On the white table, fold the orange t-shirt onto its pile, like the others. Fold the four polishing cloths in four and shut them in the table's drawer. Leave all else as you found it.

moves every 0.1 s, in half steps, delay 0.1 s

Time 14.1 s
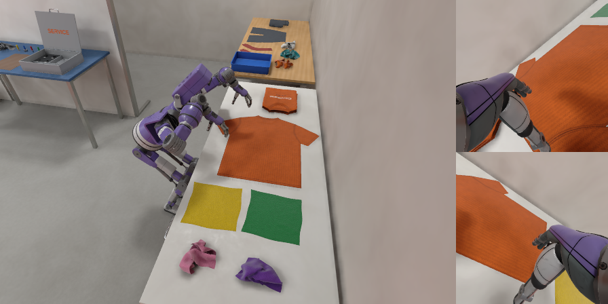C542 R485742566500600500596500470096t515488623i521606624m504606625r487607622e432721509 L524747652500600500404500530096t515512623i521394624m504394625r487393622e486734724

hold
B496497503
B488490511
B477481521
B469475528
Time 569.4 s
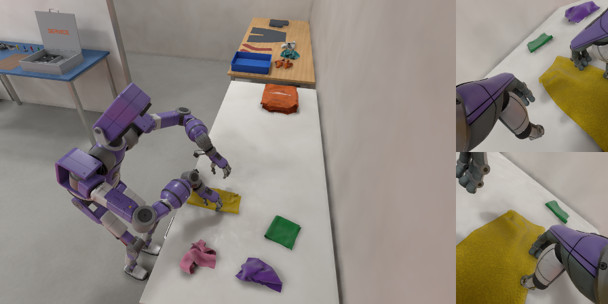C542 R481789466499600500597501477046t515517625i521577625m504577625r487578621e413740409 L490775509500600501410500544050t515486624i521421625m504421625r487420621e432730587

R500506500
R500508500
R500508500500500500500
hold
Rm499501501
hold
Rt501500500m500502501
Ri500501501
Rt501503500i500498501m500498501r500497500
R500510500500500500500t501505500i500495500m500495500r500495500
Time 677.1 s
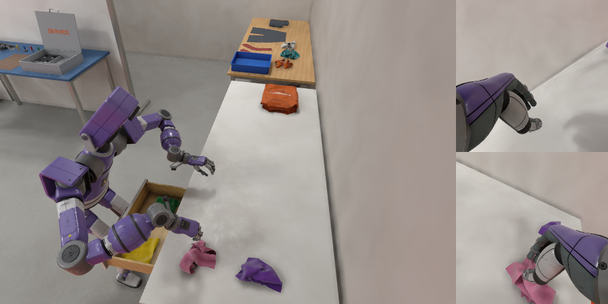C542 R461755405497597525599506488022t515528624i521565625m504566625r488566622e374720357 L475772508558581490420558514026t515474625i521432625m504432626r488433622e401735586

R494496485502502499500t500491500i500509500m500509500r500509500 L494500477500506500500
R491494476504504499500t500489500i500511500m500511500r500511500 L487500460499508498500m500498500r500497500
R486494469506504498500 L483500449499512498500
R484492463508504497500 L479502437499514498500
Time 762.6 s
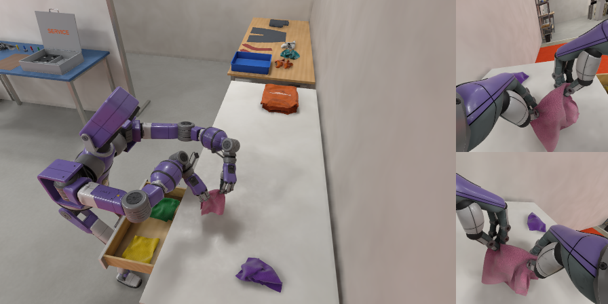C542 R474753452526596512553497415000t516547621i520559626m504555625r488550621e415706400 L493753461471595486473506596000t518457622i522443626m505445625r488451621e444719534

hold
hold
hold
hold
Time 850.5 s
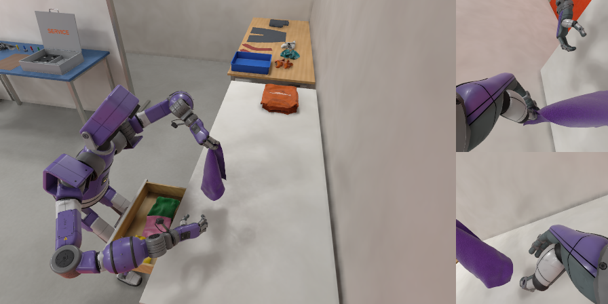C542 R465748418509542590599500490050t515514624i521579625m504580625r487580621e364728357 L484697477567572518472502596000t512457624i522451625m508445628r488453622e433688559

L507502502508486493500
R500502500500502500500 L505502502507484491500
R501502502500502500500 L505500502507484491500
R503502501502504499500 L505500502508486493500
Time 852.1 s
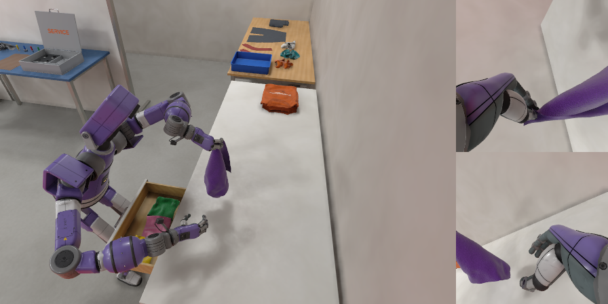C542 R466750419515538591599500483050t515514624i521579625m504580625r487580621e363729357 L489697481564549560434494575000t512457624i522451625m508445628r488453622e438682543

R503500503500502500500 L504502500508486493500
R503500503502502499500 L505502502506486493500
R501502504502502499500 L505502502508486493500
R501502504502502499500 L505502502508486493500
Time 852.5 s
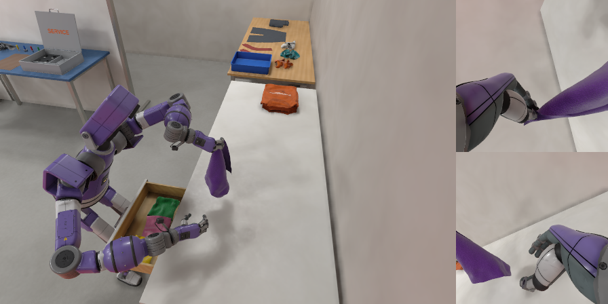C542 R466750419517537591598500482050t515514624i521579625m504580625r487580621e363729357 L490697481559542569427494568000t512456624i522451625m508445628r488453622e438681538

R501502502500504500500 L504500500508486493500
R501502502 L505502502508486493500
R501500502503502501500 L505502502508486493500
R501502504 L505502502506486493500e500492477
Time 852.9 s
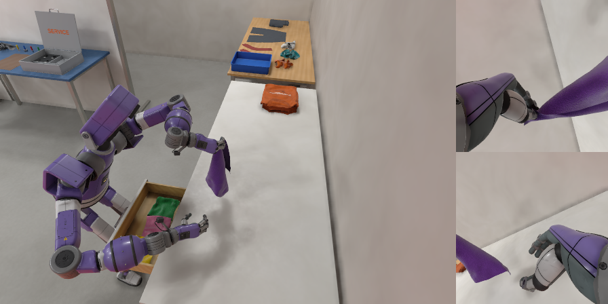C542 R467750420519537591598500480050t515514624i521579625m504580625r487580621e363729357 L491697482554535577419494559000t512456624i522451625m508445628r488453622e439680532

R501502504502502499500 L504500500505486492500
R501502504 L503500501507486491500
R501502504500502500500 L503502501508486493500
R502502506502504499500 L503502503508486493500
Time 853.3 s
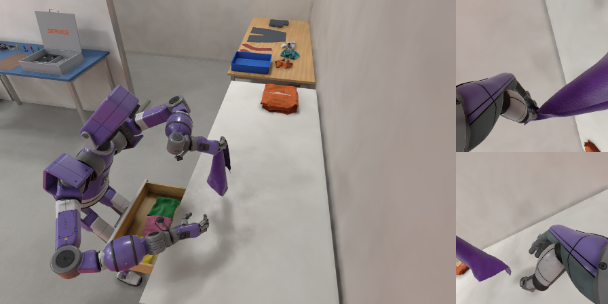C542 R467750421520536591598500479050t515514624i521579625m504580625r487580621e363729358 L492697483547528584414496550000t512456624i522451625m508445628r488453622e439679527

R502500506 L503502503508486493500
R501502504 L503502503508486493500
R501500504500502500500 L503502501506486493500e498496477
R501502504 L503502501504490494500
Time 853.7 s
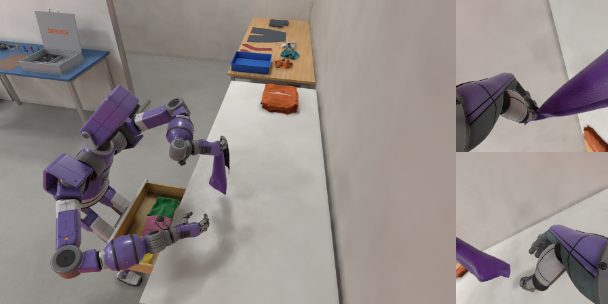C542 R468751422522535591597500477050t515514624i521579625m504580625r487580621e364729357 L492697484539521590409498540000t512456624i522451625m508445628r488453622e439679522

L503500501505492496500e494488485
R501500502502502499500 L501500502503494497500
R501500502 L500498500
R501500502500500500500
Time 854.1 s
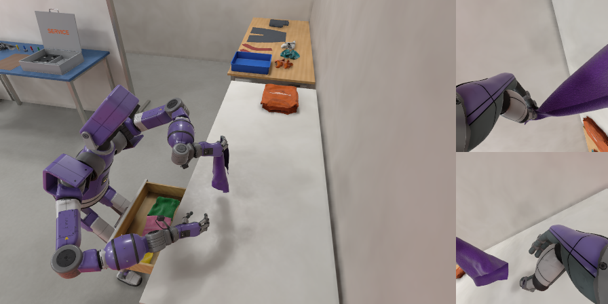C542 R468751422523534591597500475050t515514624i521579625m504580625r487580621e364728357 L492697484535517592406500535000t512456624i522451625m508445628r488453622e439678520

R500500500
hold
hold
hold
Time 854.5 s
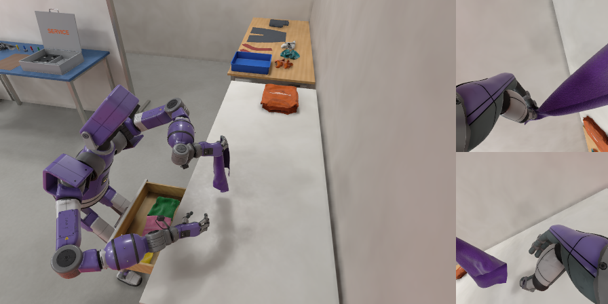C542 R468751422523535591597500476050t515514624i521579625m504580625r487580621e364729358 L492697484535517592406500535000t512456624i522451625m508445628r488453622e439678520

hold
hold
hold
hold
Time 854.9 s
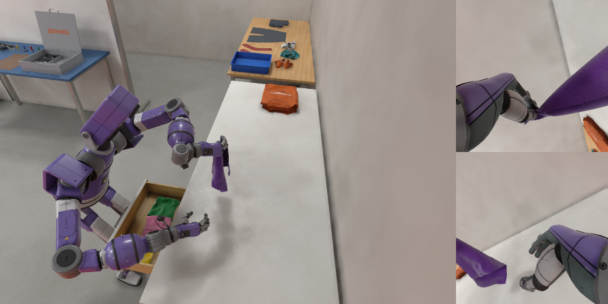C542 R468751422523535591597500476050t515514624i521579625m504580625r487580621e364729358 L492697484535517592406500535000t512456624i522451625m508445628r488453622e439678520

hold
hold
hold
hold
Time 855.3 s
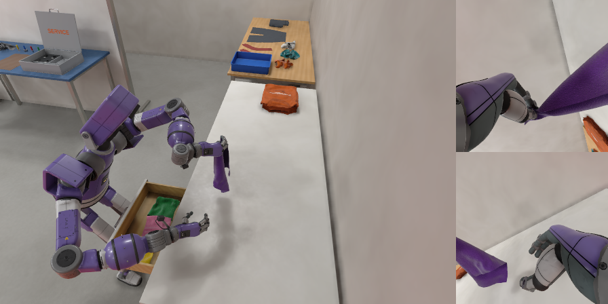C542 R468751422523535591597500476050t515514624i521579625m504580625r487580621e364729358 L492697484535517592406500535000t512456624i522451625m508445628r488453622e439678520

hold
hold
hold
hold
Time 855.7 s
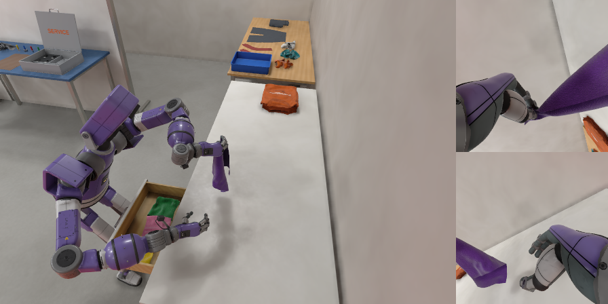C542 R468751422523535591597500476050t515514624i521579625m504580625r487580621e364729358 L492697484535517592406500535000t512456624i522451625m508445628r488453622e439678520

hold
hold
hold
hold
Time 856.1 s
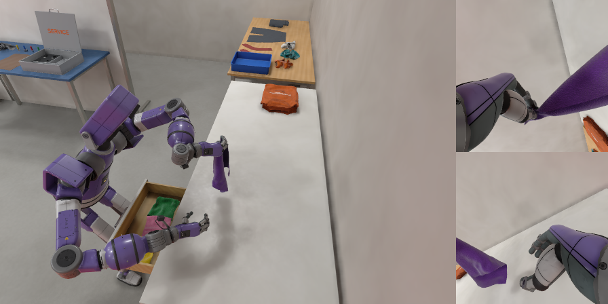C542 R468751422523535591597500476050t515514624i521579625m504580625r487580621e364729358 L492697484535517592406500535000t512456624i522451625m508445628r488453622e439678520

hold
hold
hold
hold
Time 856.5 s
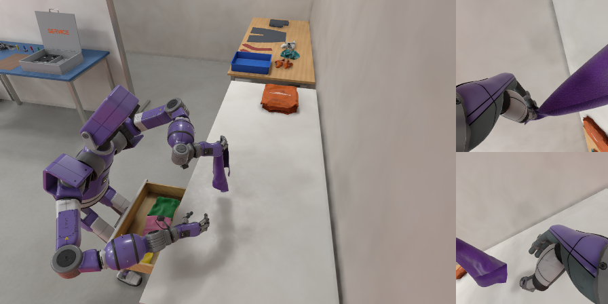C542 R468751422523535591597500476050t515514624i521579625m504580625r487580621e364729358 L492697484535517592406500535000t512456624i522451625m508445628r488453622e439678520

hold
hold
hold
hold
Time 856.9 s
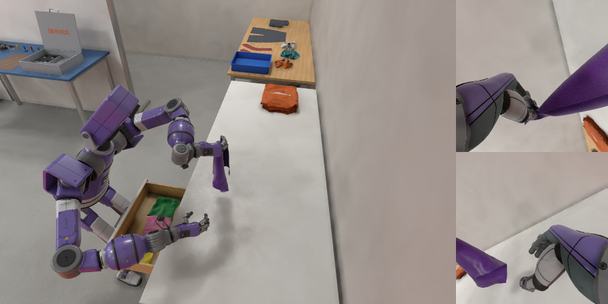C542 R468751422523535591597500476050t515514624i521579625m504580625r487580621e364729358 L492697484535517592406500535000t512456624i522451625m508445628r488453622e439678520

hold
hold
hold
hold
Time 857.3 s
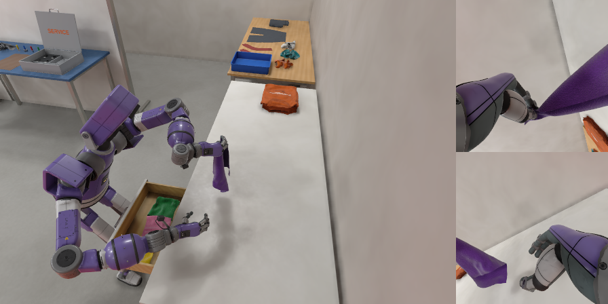C542 R468751422523535591597500476050t515514624i521579625m504580625r487580621e364729358 L492697484535517592406500535000t512456624i522451625m508445628r488453622e439678520

hold
hold
hold
hold
R498500507500502500500t500504500i500497500m500498500r500497500 L500500500500498500500
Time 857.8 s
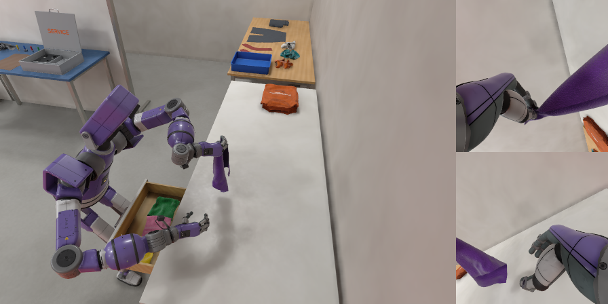C542 R468751422523535591597500476050t515514624i521579625m504580625r487580621e364729358 L492697484535517592406500535000t512456624i522451625m508445628r488453622e439678520

R497500514500506500500t500505500i500495500m500495500r500495500 L500502500500496500500e497494491
R496500525502508499500e517446494 L502502499500496500500e494490489
R494500524502508499500t500504500i500498500m500499500 L502500499500496500500e496492489
R489498523502510499500t501513498i499493499m500498500 L502500499500494500500e497494491
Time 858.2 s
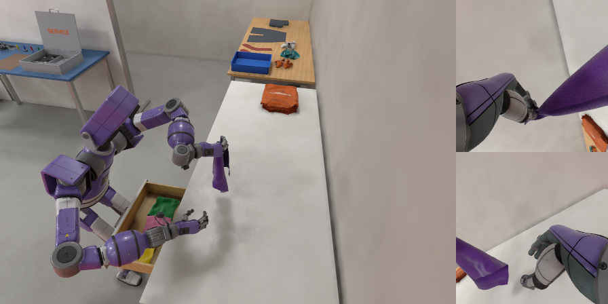C542 R467751427527534590596500471041t515519624i521575625m504575625r487575622e367719356 L492697484532517593406500533000t512456624i522451625m508445628r488453622e438677518

R487500522502512499500t500503500i500498500m500499500e536402510 L500502500500494500500e497494486
R491502521502514499500t500498500i500501500e535422515 L500500500500494500500e495492487
R491504527502516499500t499493501e535444519 L501500497500492500500e496496484
R490504531500516500500e535460521 L503502497500492500500e496496482
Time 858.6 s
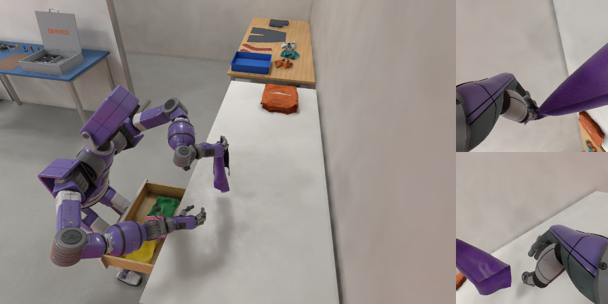C542 R465750432537531588592499461038t515521624i521574625m504574625r487575622e374702359 L492697484527517595404500528000t512456624i522451625m508445628r488453622e437675515

R490504536500518500500 L504502499500492500500e495494481
R490502538502518499500 L502502499500492500500e494494485
R492500535502516499500 L502500499500492500500e496496484
R493500534504516499500 L502502499500492500500e496496482
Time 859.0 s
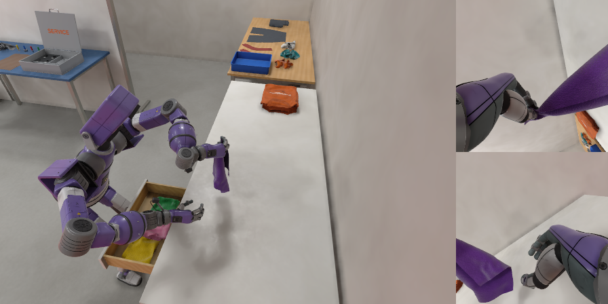C542 R464751439548530582587499450040t515519624i521575625m504574625r487575622e382697364 L493698484522517596402500522000t512456624i522451625m508445628r488453622e436674512

R493502534504516499500 L502502499500492500500e496498482
R493502534502516499500 L502502499500492500500e496500484
R496500536502518499500 L502500499500492500500e496498482
R498500535504518499500 L504502499500492500500e496500484
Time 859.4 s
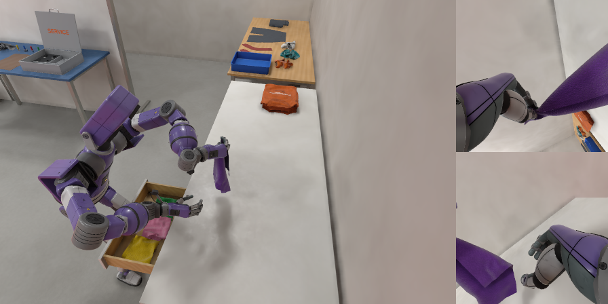C542 R463751446558528576579500439040t515519624i521575625m504574625r487575622e390698370 L493698483516517597401500516000t512456624i522451625m508445628r488453622e435674508

R498500535504516499500 L504502500500492500500e498502482
R500502534502516499500 L504502499500490500500e496502482
R502500533502516499500 L502500499500490500500e496502482
R502500533502518499500e544508550 L502502499500492500500e496502484
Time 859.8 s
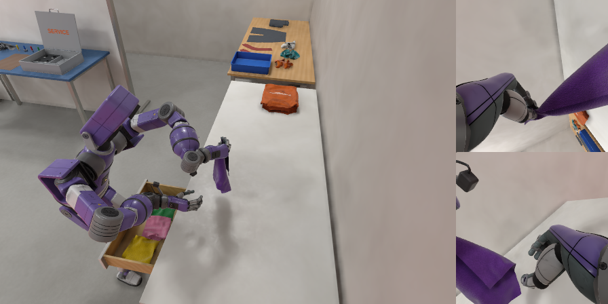C542 R463751453567527569571500430040t515519624i521575625m504574625r487575622e399700378 L493698483509517598400500509000t512456624i522451625m508445628r488453622e434674504

R504502533501518497500e543510554 L503504501500492500500e496502484
R504500533501516497500e538514552 L504500500499492498500e498504482
R503500531501516497500 L504500499500492500500e497504480
R505500530501518497500 L504502499500492500500e498506482
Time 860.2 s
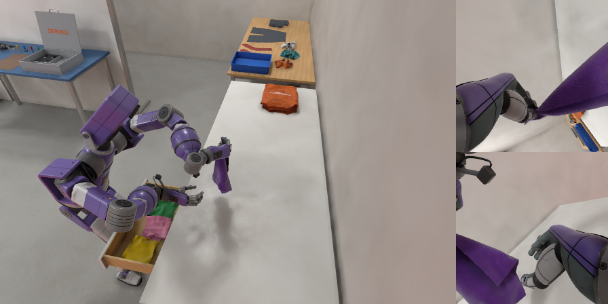C542 R464751459576525560562500422040t515519624i521575625m504574625r487575622e408703389 L494699483503517598400500503000t512456624i522451625m508445628r488453622e434675500

R505500532502518499500 L504502499500490500500e497508480
R505502532502518499500 L504502500500490500500e498510482
R505500532501518497500 L504500499500492500500e497508480
R505502532501516497500 L504502499502492499500
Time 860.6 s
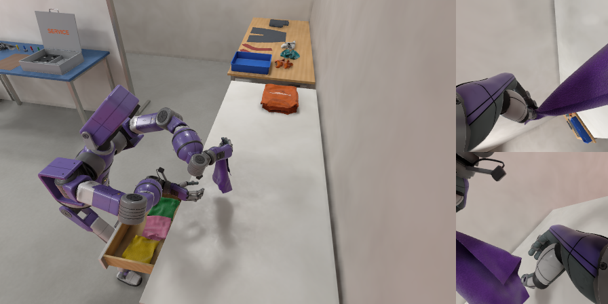C542 R465751465584524550551500414040t515519624i521575625m504574625r487575622e414708400 L495699483496517598400500496000t512456624i522451625m508445628r488453622e433677496

R507500531501516497500 L504502499500492500500
R508500529500518500500 L504502499500492500500
R508500529500518500500 L504500500500490500500
R507502530501516497500e509534548 L504500500500490500500
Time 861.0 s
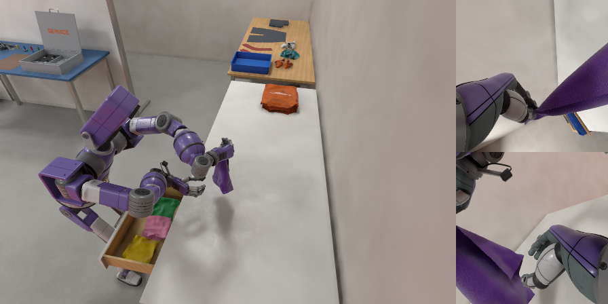C542 R467751471589523538539500408040t515519624i521575625m504574625r487575622e417712411 L495699483490517598401500489000t512455624i522450625m508445629r488453622e433680492

R508502529501516497500e506542545 L504502499500492500500
R508502529501518497500e505538547 L504502499502492499500
R510500526499516498500 L504502500502492499500
R508500523502512499500 L504500500500494500500
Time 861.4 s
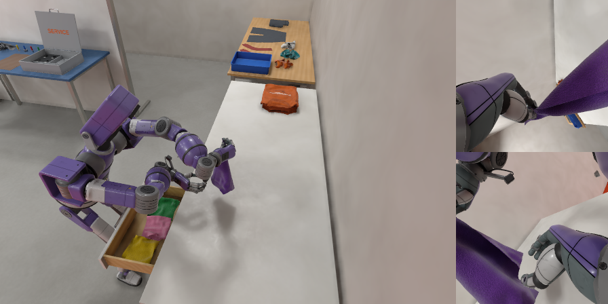C542 R469751477594521527528500404040t515519624i521575625m504574625r487575622e418720421 L496700483483517597401500483000t512455624i522450625m508444629r488453622e432684488

R506500517502510499500e505492537 L502500499500496500500
R504500511e505478532 L502500499500496500500
R502500506500504500500e502482518
R501500502500502500500
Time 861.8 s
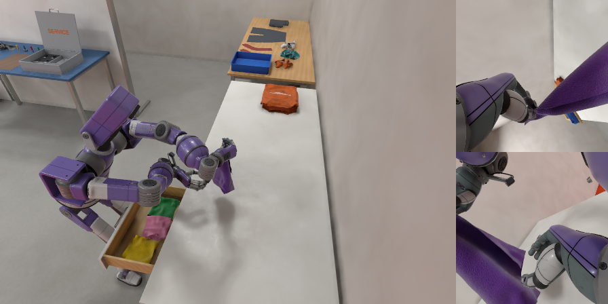C542 R470751480595521522523501403040t515519624i521575625m504574625r487575622e419717427 L496700483481517597402500480000t512455624i522450625m508444629r488453622e432686486

Lt508465481
hold
hold
hold
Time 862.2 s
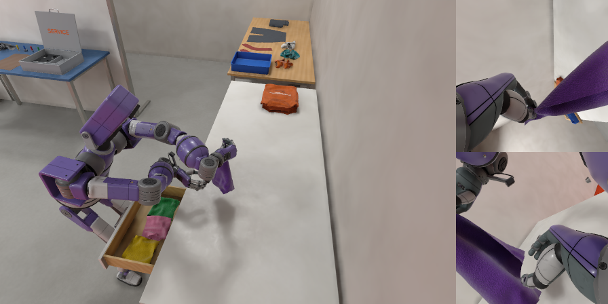C542 R470751480595521522522500403040t515519624i521575625m504574625r487575622e419717427 L496700483481517597402500480000t512455624i522450625m508444629r488453622e432686486

hold
hold
hold
hold
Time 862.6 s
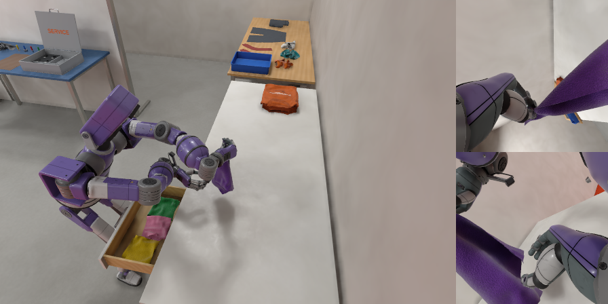C542 R470751479595521522523500403040t515519624i521575625m504574625r487575622e419717427 L496700483481517597402500481000t512455624i522450625m508444629r488453622e432686486

hold
hold
hold
hold
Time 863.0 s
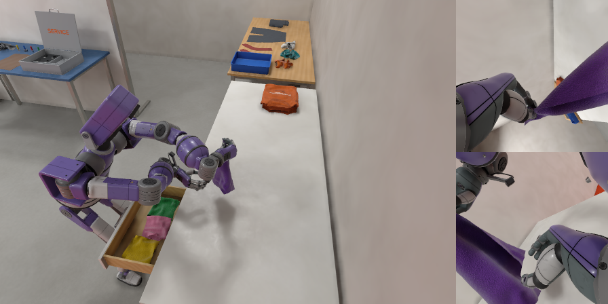C542 R470751479595521522523500403040t515519624i521575625m504574625r487575622e419717427 L496700483481517597402500480000t512455624i522450625m508444629r488453622e432686486

hold
hold
hold
hold
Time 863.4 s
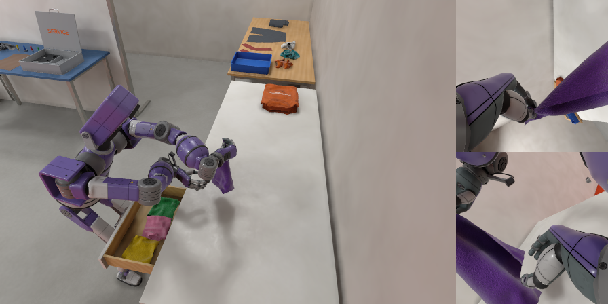C542 R470751479595521522522500403040t515519624i521575625m504574625r487575622e419717427 L496700483481517597402500480000t512455624i522450625m508444629r488453622e432686486

hold
hold
hold
hold
